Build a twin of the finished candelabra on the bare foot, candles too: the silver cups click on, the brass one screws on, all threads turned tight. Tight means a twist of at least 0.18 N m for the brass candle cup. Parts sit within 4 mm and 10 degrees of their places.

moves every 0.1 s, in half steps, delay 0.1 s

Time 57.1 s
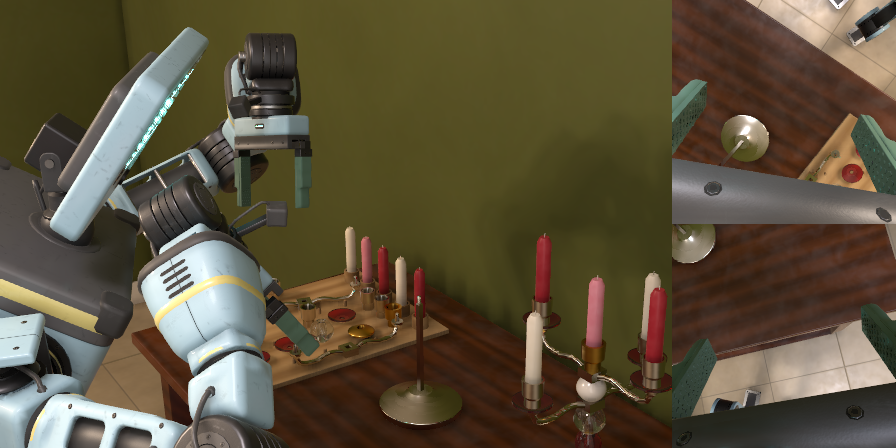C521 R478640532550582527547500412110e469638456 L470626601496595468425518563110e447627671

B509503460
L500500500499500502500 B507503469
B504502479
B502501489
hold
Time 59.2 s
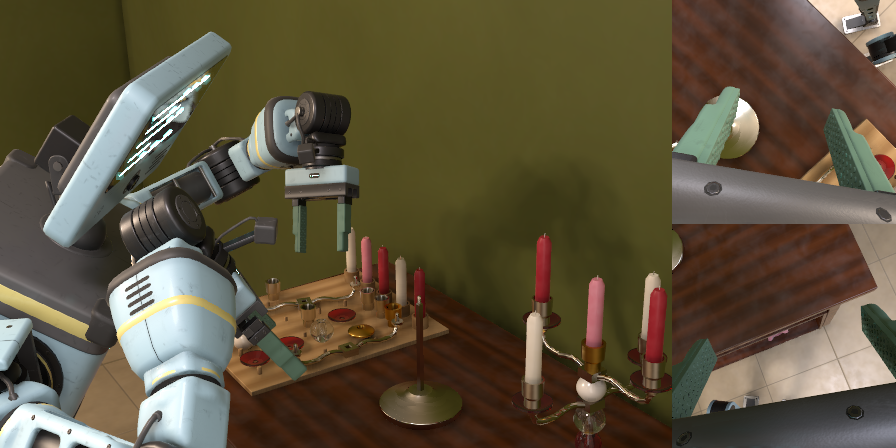C521 R477640520553582521536500407110e457638446 L486654623496588453410518540065e439643696

L516564575492476506500
L518564576492476508500
L520564576492476508500
L518566576490476506500
L518566578490474506500
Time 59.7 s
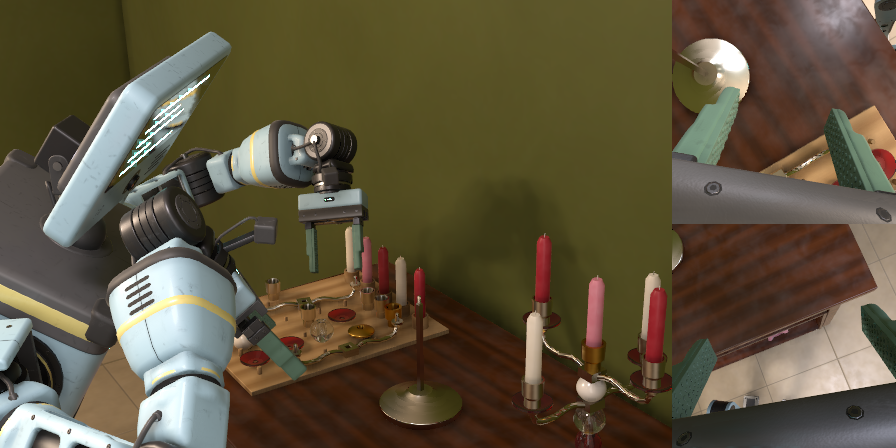C521 R477640520553582521536500407110e457638446 L491672645502583445402513517065e422649705

L518564578492474506500
L518564576492476508500
L519564574490476507500
L520564576490476506500
L518564576492476506500
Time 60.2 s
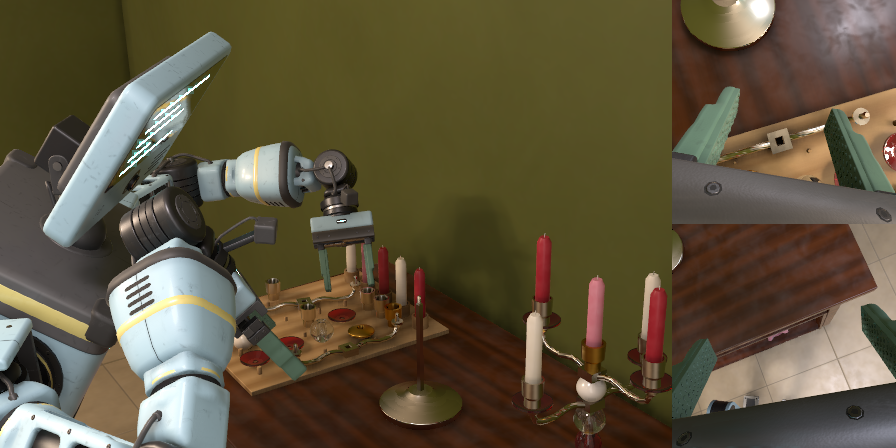C521 R477640520553582521536500407110e457638446 L496690666511578439401507492065e413652707

L518560569492478506500
L516552561494480507500
L510536544495486505500
L506522529498490501500
L503510511
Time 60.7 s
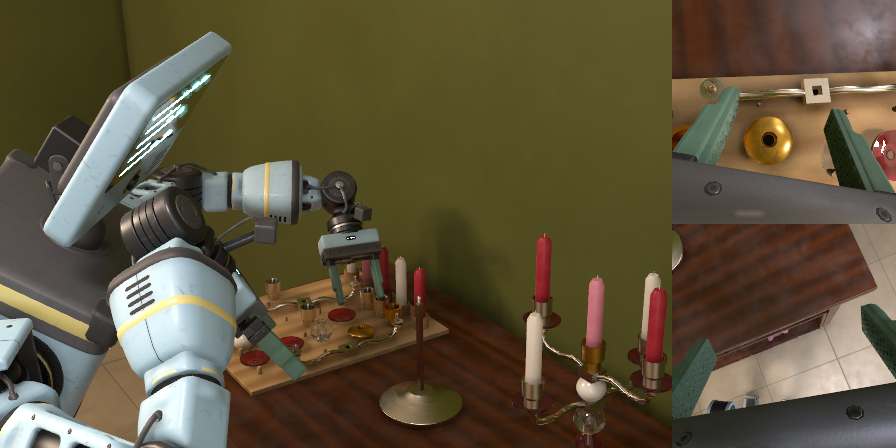C521 R477640520553582521536500407110e457638446 L501704683518574436404500473065e415656706

hold
hold
L498510501
L497522503
L498540501
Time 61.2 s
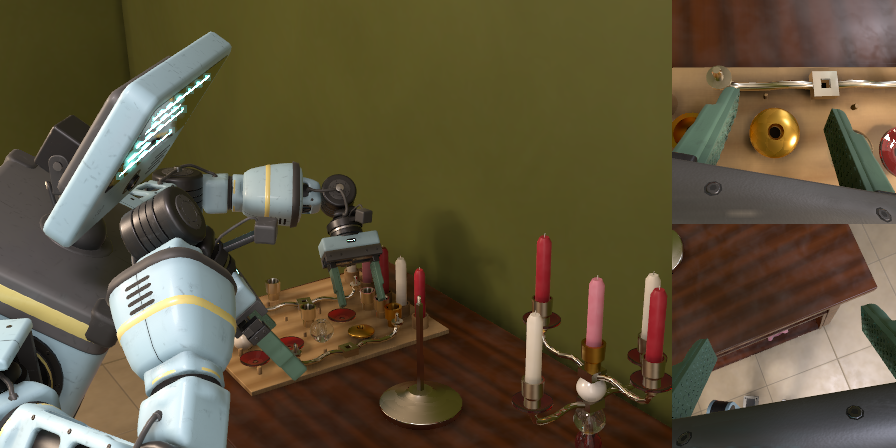C521 R477640520553582521536500407110e457638446 L501707685520574436404500471065e415656706

L498554499
L499554502
L499546502
L500532500
L500520500e507502498
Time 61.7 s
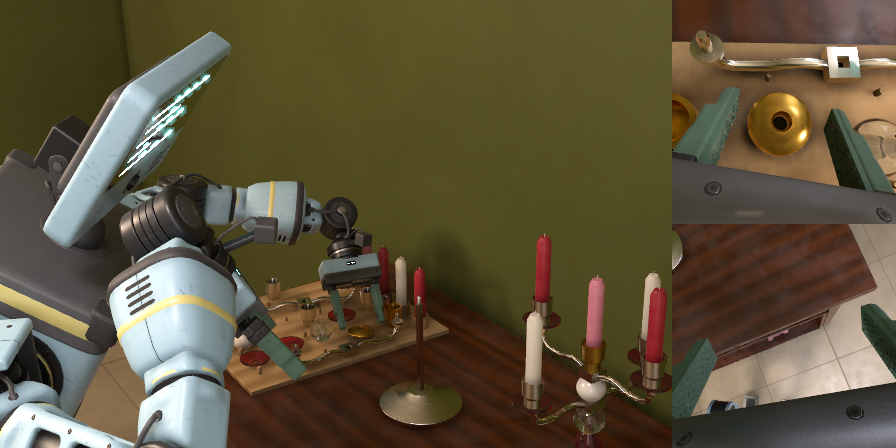C521 R477640520553582521536500407110e457638446 L501719685520574436404500471065e416660705

L500510500e504496499
hold
hold
L500498500500500500478
hold
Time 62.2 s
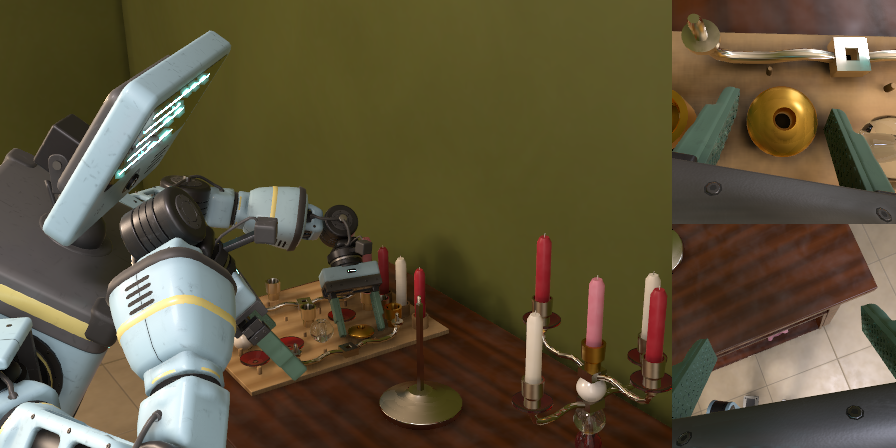C521 R477640520553582521536500407110e457638446 L501722685520574436404500471065e417660705

L500500500
hold
hold
L500500500500500500493
hold
L500500500500500500504
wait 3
L500490500
L501476496
L508458479
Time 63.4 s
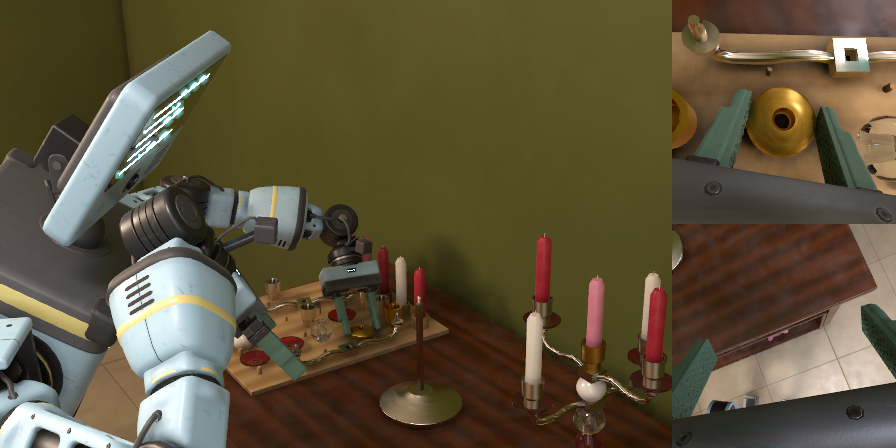C521 R477640520553582521536500407110e457638446 L501721685519574436404500471049e417660705

L513444460
L518436443
L523436434
L524436430
L524434428
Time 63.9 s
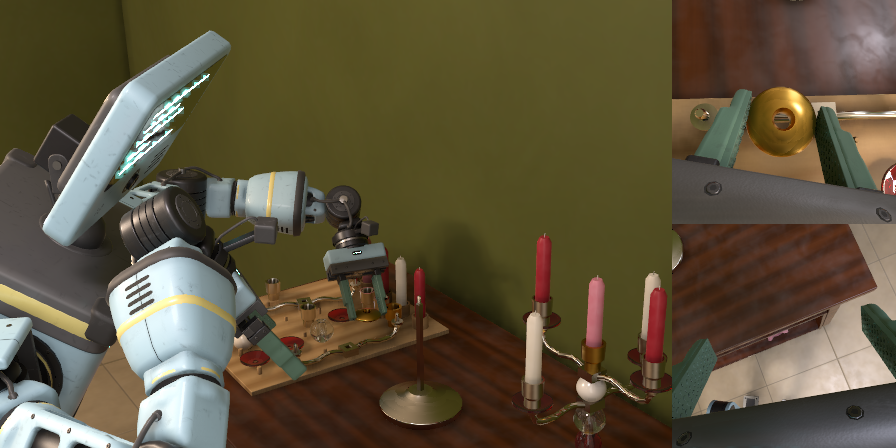C521 R477640520553582521536500407110e457638446 L504707674520574436404500471049e417657706

L524434428
L524434428
L524434428
L524434428e542486485
L524434428
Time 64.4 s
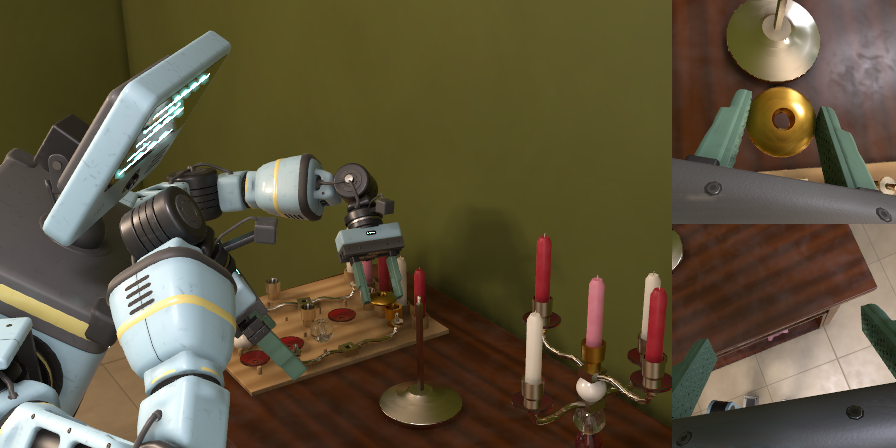C521 R477640520553582521536500407110e457638446 L511689654519574436404500471049e424655703

L524434430
L522440436
L520450445
L513464462
L507478477
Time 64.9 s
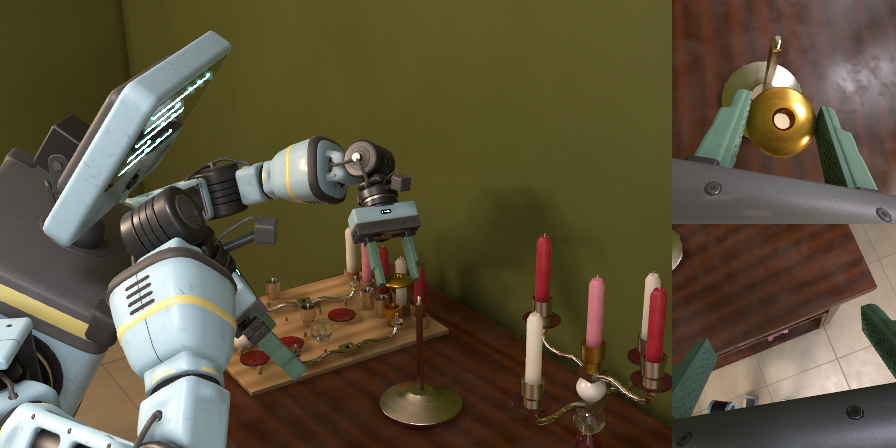C521 R477640520553582521536500407110e457638446 L517672636519574436404500471049e436652697

L503488490
hold
L500500500
hold
hold
hold
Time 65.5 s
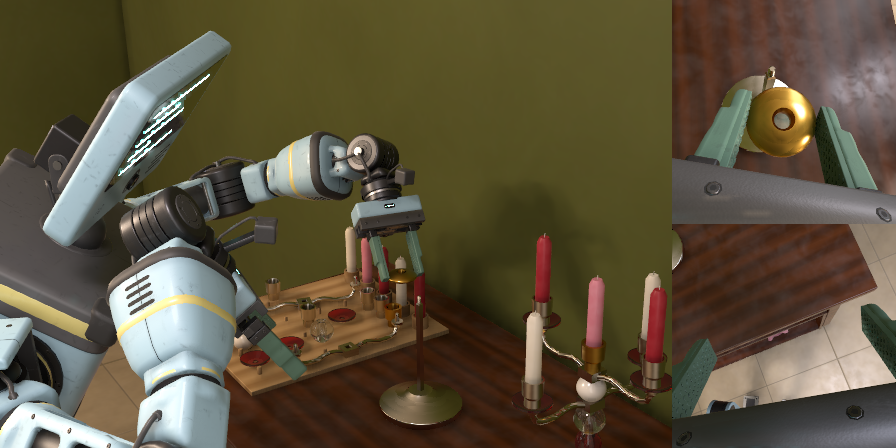C521 R477640520553582521536500407110e457638446 L518669632519574436404500471049e439651696

L507500490
L517500476
L528500458
L533502449501498498500
L523514461
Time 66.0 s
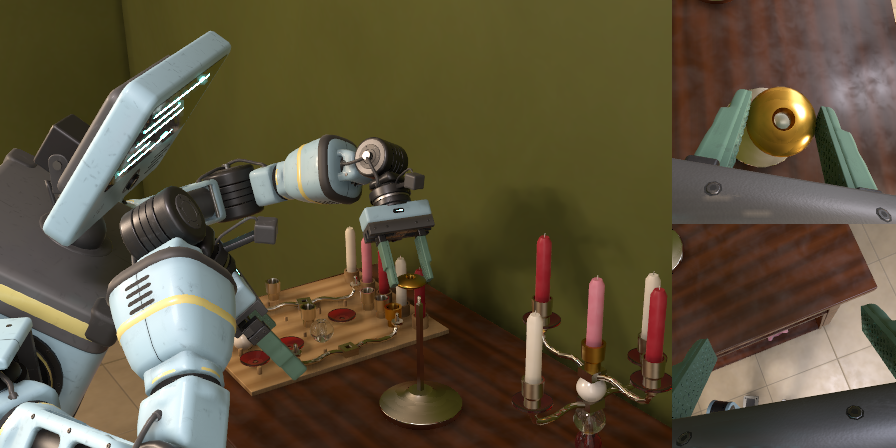C521 R477640520553582521536500407110e457638446 L522670626519574436404500471049e443651693

L511526484
L503532497500500500500
L500536500
L500552500e493514504
L498572499e490520506
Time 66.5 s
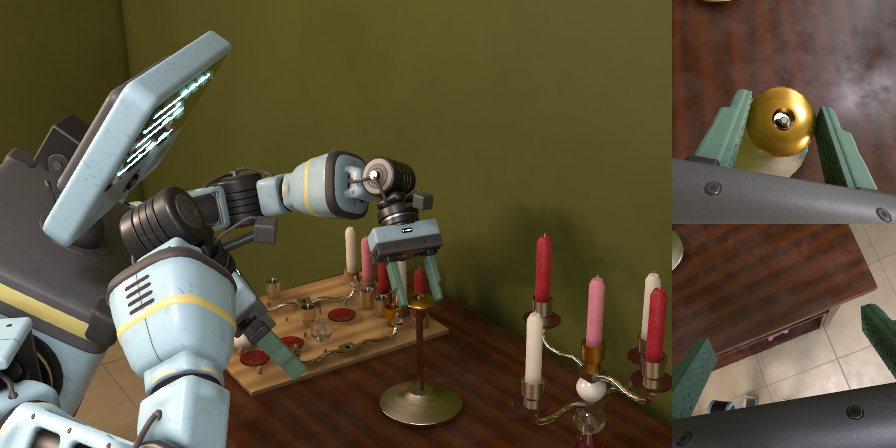C521 R477640521553582521536500407110e457638446 L525677622520574436404501471049e446654690

L499582498
L499588498
L501588498
L499588498
L499582498
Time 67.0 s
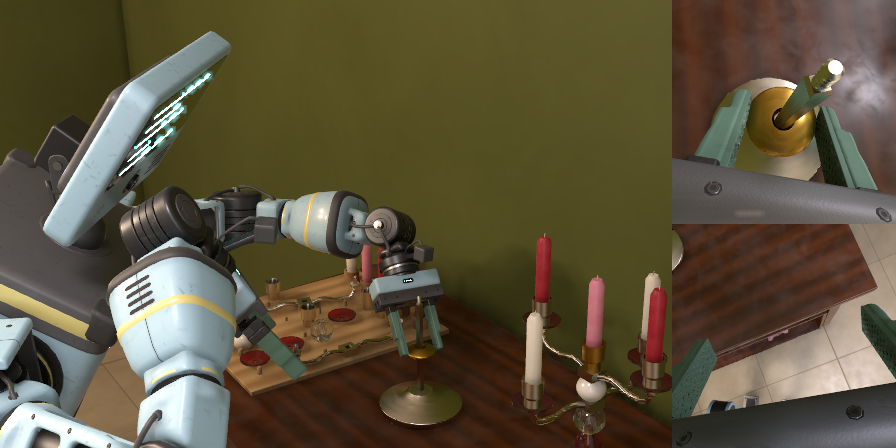C521 R477640521553582521536500407110e457638446 L525701622520574436404500471049e444662691

L499572498
L501550498
L501528498
L501510498
hold
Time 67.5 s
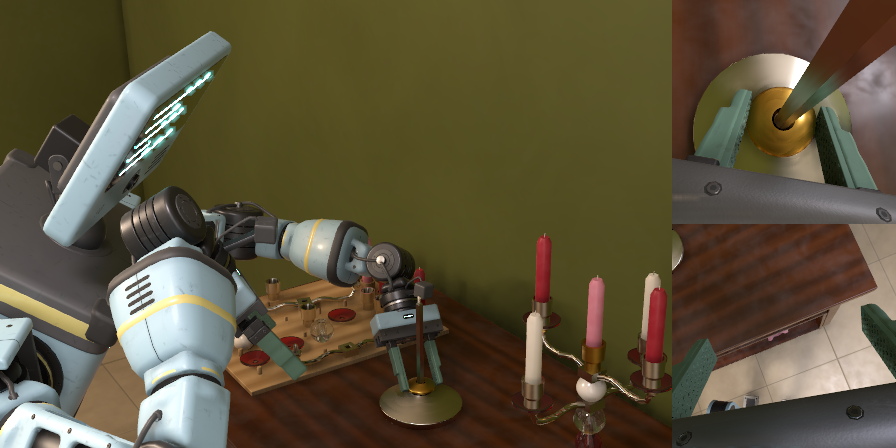C521 R477640520553582521536500407110e457638446 L525715622520574436404500470049e443669689

hold
L500500500500500500500
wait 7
L500500500500500500516
hold
hold
hold
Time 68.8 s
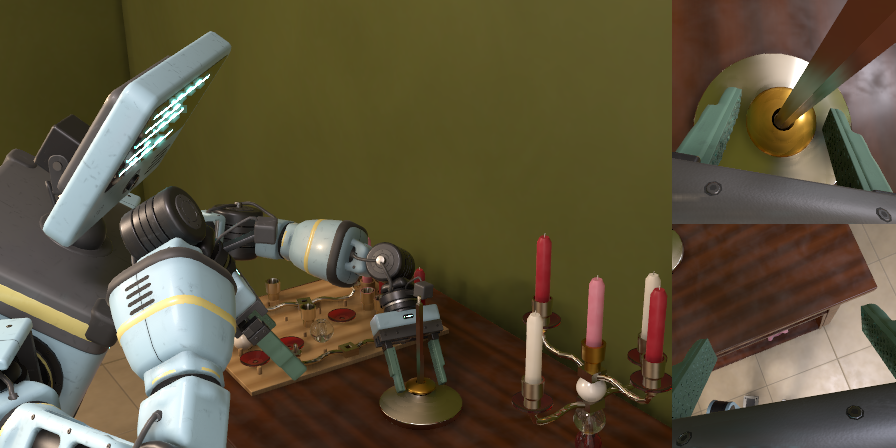C521 R477640520553582521536500407110e457638446 L525715622520574436405500470065e443669689

hold
L498496506
L495490511
L484478529
L470466548499500502489
L452468561499504502500
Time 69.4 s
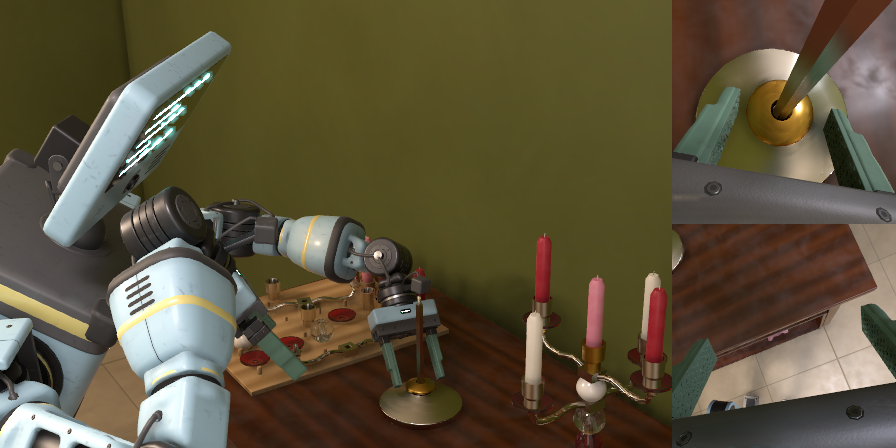C521 R477640520553582521536500407110e457638446 L523713625520574436405501470065e441668691

L431482568500510500500
L420496569500514500500
L418500570500514500500
L418500570500512500500
L418498570499510502500
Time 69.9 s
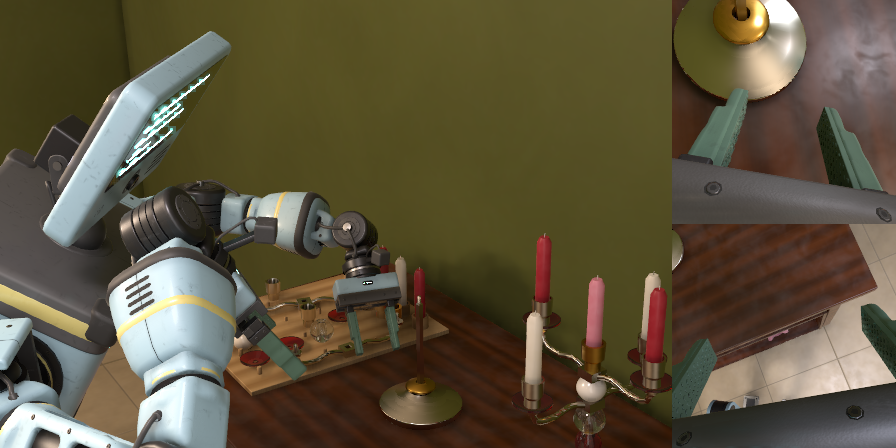C521 R477640520553582521536500407110e457638446 L505708644515574435402501478054e423661703

L416498570499510502500
L418500568499512502500
L418500570499512502500
L418500568500512500500
L418500568500512500500
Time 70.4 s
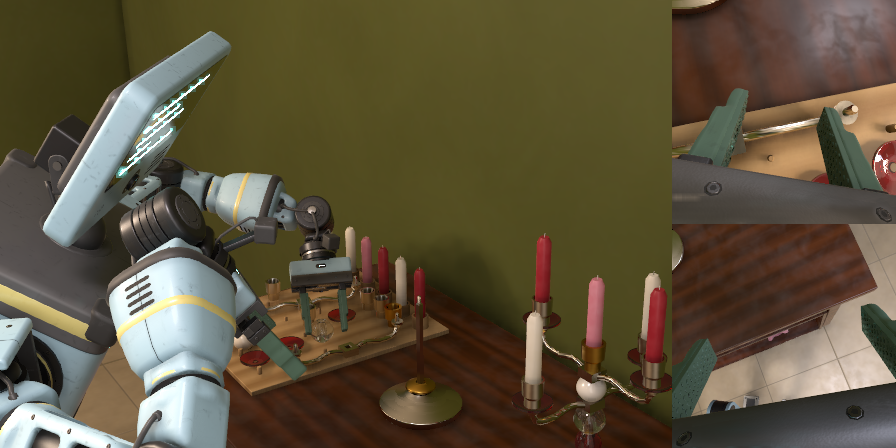C521 R477640520553582521536500407110e457638446 L482708663508574434401500488054e403651709

L418500570499510502500
L417500572499510502500
L418500570500512500500e449468496
L418500570500512500500e458470494
L418498568499510502500e462472494
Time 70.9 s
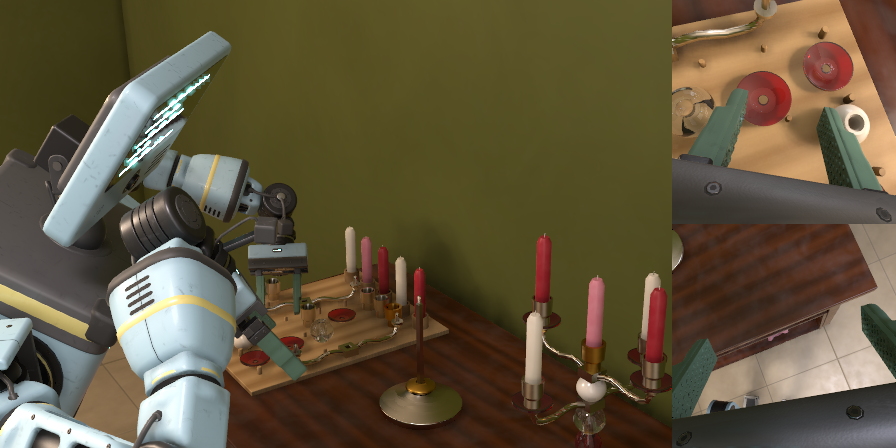C521 R477640520553582521536500407110e457638446 L460708683502574433400501498054e387639709

L418500568499510502500
L418500570500510500500
L421500567499510502500
L429498561499510502500
L445500547500508500500
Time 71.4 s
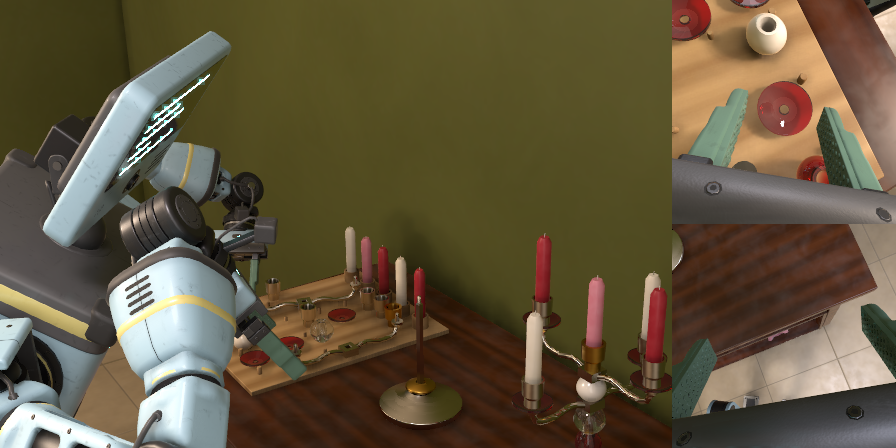C521 R477640520553582521536500407110e457638446 L438708702495574433400500507054e379632708

L465502530502506501500
L481502515
L492500506
hold
hold
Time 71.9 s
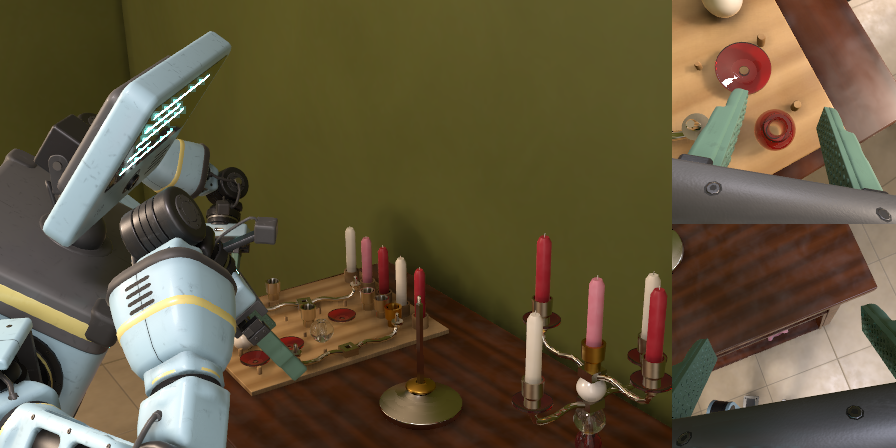C521 R477640520553582521536500407110e457638446 L429708710492575434401500512054e377630707

hold
L502508501
L501518502
L501534502
L501546502
L502546501
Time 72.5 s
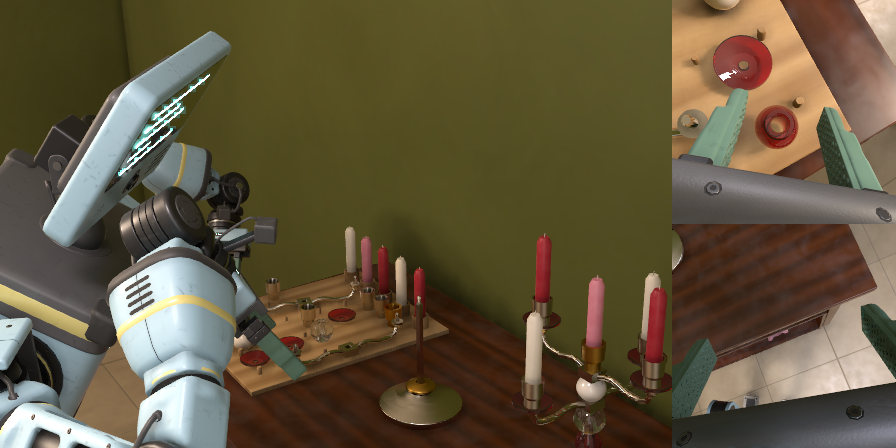C521 R477640520553582521536500407110e457638446 L429712710492574434401500512054e379632708

L500538500
L500526500500500500500
L498516501
L500508500
hold
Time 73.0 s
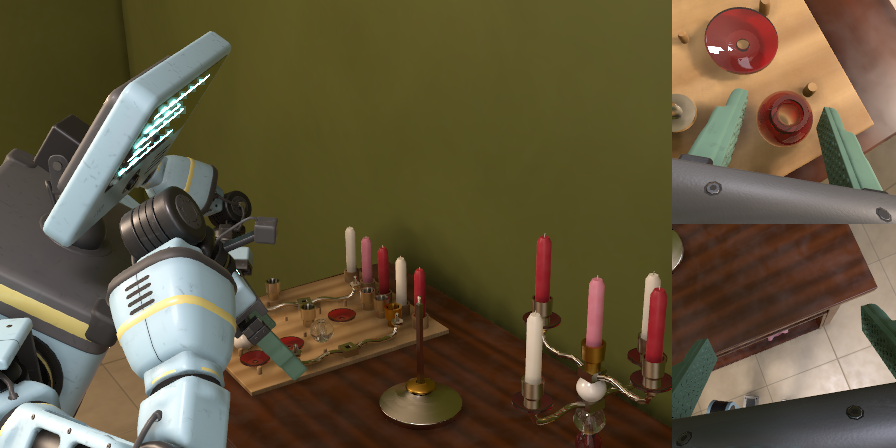C521 R477640520553582521536500407110e457638446 L429721710492574434401500512054e382636709

L500500500
L500500500500500500475
hold
L500500500
hold
